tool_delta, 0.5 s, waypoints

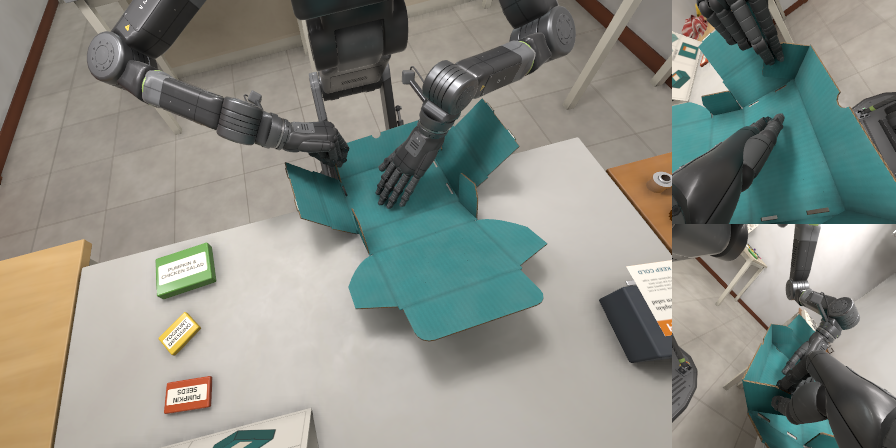R -77 587 478, 29 95 -9, 93 -27 24, 0, tips 18 39 125, 24 52 126, 7 53 125, -10 42 56, -22 42 51. L 106 645 476, 27 95 14, 81 -31 51, 30, tips 55 -104 74, 26 -143 97, 4 -154 101, -18 -145 98, -40 -123 86. Base. Camera 1467, -11 87 48, 99 12 0

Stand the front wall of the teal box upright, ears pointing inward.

R462498525502516511500t496516494i498491496m499494496r500501499l500500500 L502505516488502500486t500500500i500500500m500526522r500499499l500499499 B500500500
